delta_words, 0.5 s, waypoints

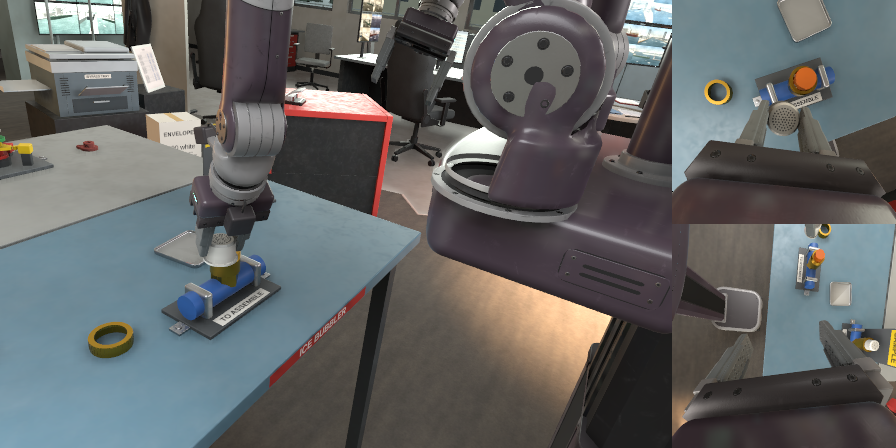R 134 124 840, -32 88 -35, -93 -23 27, 94. L -133 334 591, -24 89 39, 86 1 50, 42. Base. Camera 490, 5 44 90, 99 -11 0

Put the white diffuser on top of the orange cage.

R right 0 tipaway 0 L right 9 up 2 away 34 tipaway 1 cw 6 close 4 B501500500
